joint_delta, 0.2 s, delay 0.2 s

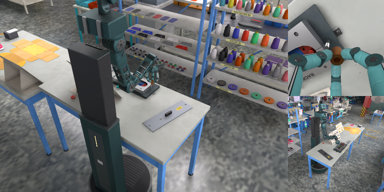R joints 7 7 110 20 -83 152, 466 -11 131, -1 0 -100, -91 -41 1, 18, tips 0 -16 152, 16 9 153, -15 9 152. Torso joints 823. Base. Camera -851 -827 1204, 65 44 -62, 56 -83 -1

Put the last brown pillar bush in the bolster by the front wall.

R471510463498531504485t500512494i482490490m517492491 B500500500
